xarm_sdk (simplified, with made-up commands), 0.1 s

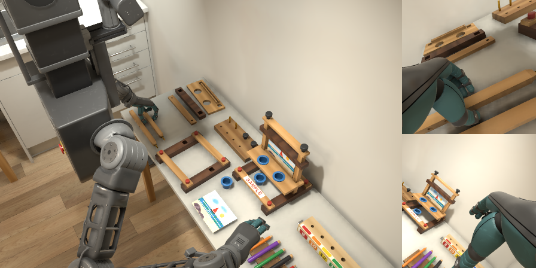R 236 -562 372, 39 14 -91, 86 30 41, 96, tips 15 -12 123, 21 106 124, 4 106 125, -13 107 122. L 344 356 23, -1 -21 -98, -100 0 0, 36, tips 15 -21 124, 23 -72 125, 6 -73 125, -10 -40 66. Base. Camera -114 -946 1366, 34 59 -73, 85 -53 -3
right.set_servo_cartesian([235.9, -561.8, 372.0, 155.7, 0.0, 109.5])
right.set_gripper_position(850)
right.move_thumb(15.0, -12.1, 123.1)
right.move_index(21.1, 105.7, 124.2)
right.move_middle(4.0, 106.3, 125.3)
right.move_ring(-12.5, 106.7, 121.6)
left.set_servo_cartesian([343.7, 355.5, 22.5, 179.7, -11.9, -90.1])
left.set_gripper_position(319)
left.move_thumb(14.9, -21.3, 124.4)
left.move_index(23.5, -72.2, 125.4)
left.move_middle(6.0, -72.5, 125.1)
left.move_ring(-9.9, -40.4, 66.4)
base.move(0.0, 0.0, 0.0)

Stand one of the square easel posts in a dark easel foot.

right.set_servo_cartesian([236.0, -561.6, 371.8, 155.7, 0.0, 109.5])
right.move_thumb(14.9, -12.0, 123.1)
right.move_ring(-12.6, 106.7, 121.6)
left.set_servo_cartesian([344.4, 356.3, 18.4, 179.8, -11.9, -90.1])
left.set_gripper_position(318)
left.move_thumb(14.8, -22.1, 124.4)
left.move_index(23.5, -71.9, 125.4)
left.move_middle(6.0, -71.8, 125.1)
left.move_ring(-9.9, -40.4, 66.5)
